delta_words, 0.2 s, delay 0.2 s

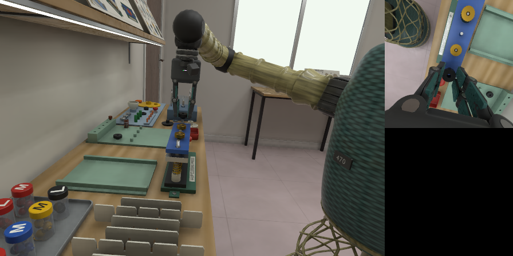R -15 159 681, 0 100 0, -100 0 1, 27. Base. Camera 315, 2 30 95, 100 -7 0

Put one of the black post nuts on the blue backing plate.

R left 1 down 7 near 2 close 4 B500500500
